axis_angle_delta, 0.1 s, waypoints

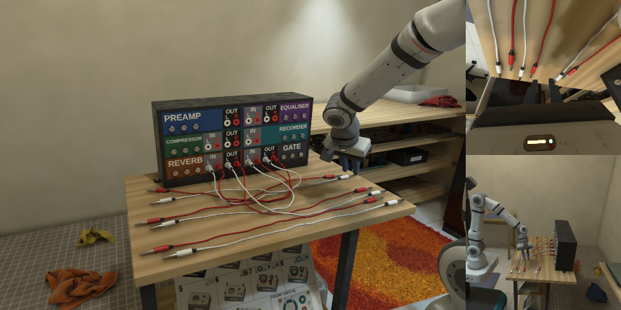R 510 -67 80, 26 -46 -85, 87 49 1, 21. Base. Camera -156 487 422, 90 -27 -35, -29 -96 -1

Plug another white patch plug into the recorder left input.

position: -3.0 -5.5 -2.4; rotation: -0.02 0.01 -1.00 19.9
base: 0.0 0.0 0.0
